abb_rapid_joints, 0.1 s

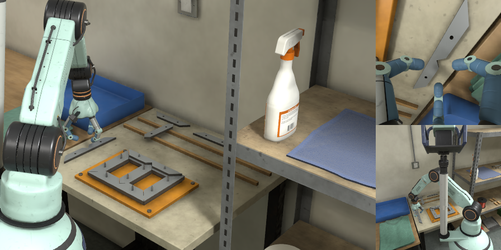R joints -61 45 92 -14 42 -40, 245 476 41, 2 -5 -100, -36 93 -5, 52, tips 0 -34 135, 29 17 135, -29 17 135. Torso joints 273. Base. Camera -281 -1295 1059, 40 79 -47, 89 -45 1
MoveAbsJ [-61.2,45.1,91.6,-13.7,42.1,-39.9], vmax, fine, tool0;
g_MoveTo 52.0;
Set_thumb [0.0,-34.4,135.1];
Set_index [29.1,17.1,134.7];
Set_middle [-29.2,17.2,135.3];
Set_torso [272.6];
Set_base [0.0,0.0,0.0];

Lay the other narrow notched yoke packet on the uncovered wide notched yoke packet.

MoveAbsJ [-61.1,46.0,91.8,-14.0,41.0,-39.7], vmax, fine, tool0;
g_MoveTo 52.2;
Set_thumb [0.0,-34.2,135.6];
Set_index [29.2,17.1,135.5];
Set_middle [-29.5,17.2,135.5];
Set_base [0.0,-0.1,0.0];
